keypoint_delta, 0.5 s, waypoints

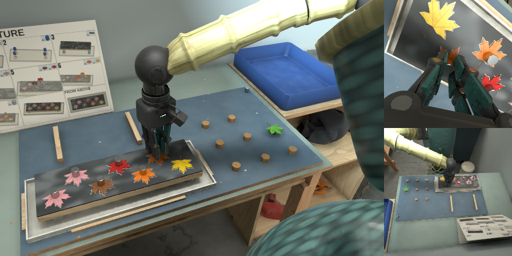R -66 557 619, -1 100 0, -78 -1 -62, 14. Camera 649, 3 62 78, 100 -4 0

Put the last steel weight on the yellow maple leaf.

R500502500511500509489500492
